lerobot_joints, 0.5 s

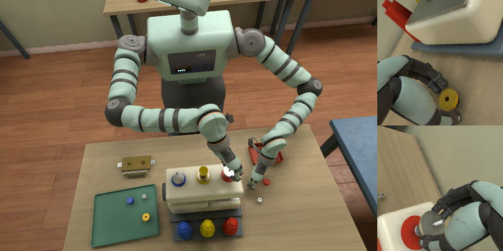R joints 99 28 -64 85 88 -88 75, 566 83 244, 0 -1 -100, 87 50 0, 32, tips 13 17 104, 20 61 105, 5 62 105. L joints 46 60 -48 105 66 -59 40, 534 208 19, 0 0 -100, -86 50 0, 36, tips 13 -15 104, 20 -64 105, 5 -64 105. Torso joints 186. Base. Camera 817 -31 903, -55 -1 -83, 7 100 -6
{"right_j1.pos": 99.0, "right_j2.pos": 28.1, "right_j3.pos": -64.1, "right_j4.pos": 85.1, "right_j5.pos": 87.9, "right_j6.pos": -87.9, "right_j7.pos": 74.9, "right_grip.pos": 40, "right_thumb_x.pos": 13.1, "right_thumb_y.pos": 16.5, "right_thumb_z.pos": 104.5, "right_index_x.pos": 20.4, "right_index_y.pos": 61.5, "right_index_z.pos": 105.1, "right_middle_x.pos": 4.6, "right_middle_y.pos": 61.7, "right_middle_z.pos": 105.1, "left_j1.pos": 46.1, "left_j2.pos": 59.8, "left_j3.pos": -48.0, "left_j4.pos": 104.9, "left_j5.pos": 66.1, "left_j6.pos": -58.6, "left_j7.pos": 39.9, "left_grip.pos": 45, "left_thumb_x.pos": 12.9, "left_thumb_y.pos": -15.2, "left_thumb_z.pos": 104.3, "left_index_x.pos": 20.0, "left_index_y.pos": -63.9, "left_index_z.pos": 105.1, "left_middle_x.pos": 5.2, "left_middle_y.pos": -64.4, "left_middle_z.pos": 104.9, "t1.pos": 186.4, "forward.pos": 0.0, "left.pos": 0.0, "turn_left.pos": 0.0}

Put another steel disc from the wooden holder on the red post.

{"right_j1.pos": 96.3, "right_j2.pos": 27.4, "right_j3.pos": -65.3, "right_j4.pos": 85.5, "right_j5.pos": 84.3, "right_j6.pos": -85.7, "right_j7.pos": 74.9, "right_grip.pos": 22, "right_thumb_x.pos": 12.1, "right_thumb_y.pos": 23.5, "right_thumb_z.pos": 103.5, "right_index_x.pos": 19.7, "right_index_y.pos": 57.5, "right_index_z.pos": 105.1, "right_middle_x.pos": 5.6, "right_middle_y.pos": 58.6, "right_middle_z.pos": 105.1, "left_j1.pos": 46.1, "left_j2.pos": 59.9, "left_j3.pos": -48.0, "left_j4.pos": 104.9, "left_j5.pos": 66.1, "left_j6.pos": -58.6, "left_j7.pos": 39.9, "left_grip.pos": 45, "left_thumb_x.pos": 13.0, "left_thumb_y.pos": -15.1, "left_thumb_z.pos": 104.8, "left_index_x.pos": 19.8, "left_index_y.pos": -63.6, "left_index_z.pos": 105.0, "left_middle_x.pos": 5.2, "left_middle_y.pos": -64.6, "left_middle_z.pos": 105.4, "t1.pos": 186.4, "forward.pos": 0.0, "left.pos": 0.1, "turn_left.pos": 0.0}
